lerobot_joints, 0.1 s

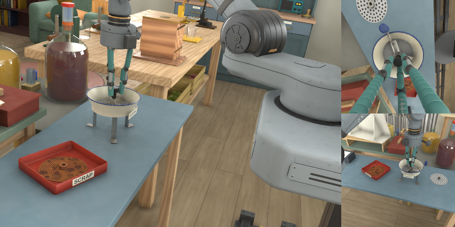R joints 23 7 50 81 -15 57 -161, 590 -280 142, 0 0 -100, -89 -45 0, 28. Torso joints 681. Camera 168 738 550, 21 -90 -39, -95 -28 12
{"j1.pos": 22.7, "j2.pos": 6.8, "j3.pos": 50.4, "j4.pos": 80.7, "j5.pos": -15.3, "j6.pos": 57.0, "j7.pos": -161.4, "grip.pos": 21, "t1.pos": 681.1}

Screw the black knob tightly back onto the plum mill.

{"j1.pos": 21.4, "j2.pos": 8.8, "j3.pos": 50.5, "j4.pos": 80.4, "j5.pos": -15.4, "j6.pos": 57.2, "j7.pos": -150.6, "grip.pos": 12, "t1.pos": 681.1}
